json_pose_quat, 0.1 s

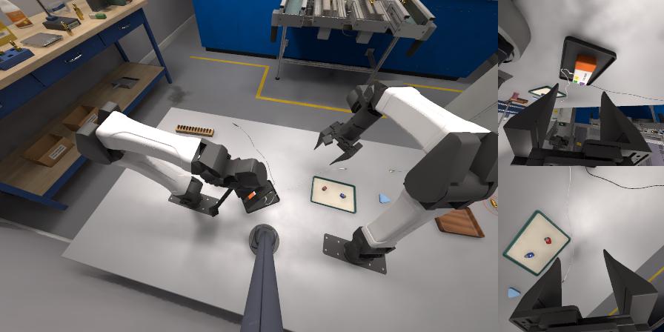R 329 -131 138, -6 21 -97, 55 82 15, 75. L 125 89 87, 41 -39 -83, 69 73 0, 75. Camera -94 21 631, 50 16 -85, 31 -95 0
{"right": {"position": [0.329, -0.131, 0.138], "rotation": [0.061, -0.281, -0.953, -0.094], "gripper": 0.075}, "left": {"position": [0.125, 0.089, 0.087], "rotation": [0.272, 0.353, 0.888, -0.111], "gripper": 0.075}}

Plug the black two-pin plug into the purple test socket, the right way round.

{"right": {"position": [0.329, -0.131, 0.137]}, "left": {"position": [0.122, 0.093, 0.106], "rotation": [0.271, 0.353, 0.889, -0.109]}}
